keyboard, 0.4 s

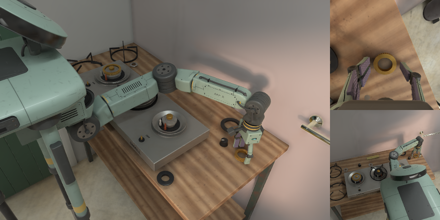R 318 815 696, 0 100 0, 15 0 -99, 76. Base. Camera 840, 1 65 76, 100 -1 0

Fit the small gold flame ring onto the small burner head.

> f4
